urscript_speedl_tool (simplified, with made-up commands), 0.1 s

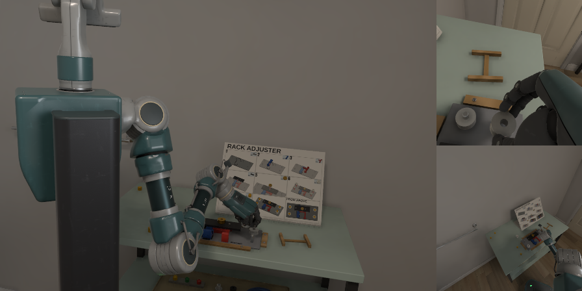R 134 537 1159, 17 90 41, 92 0 -38, 28, tips 16 23 124, 24 66 125, 7 66 125, -10 42 60, -22 40 54. Base. Camera 1478, 2 23 97, 100 -7 0

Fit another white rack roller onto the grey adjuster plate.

speedl(in_tool([-0.031, 0.051, 0.012, -0.04, -0.02, 0.06]), a=5)
rq_move(219)
set_thumb([0.000, 0.000, 0.000])
set_index([0.000, 0.000, 0.000])
set_middle([0.000, 0.000, 0.000])
set_ring([0.000, 0.000, 0.000])
set_little([0.000, 0.000, 0.000])
set_base([0.000, 0.000, 0.00])
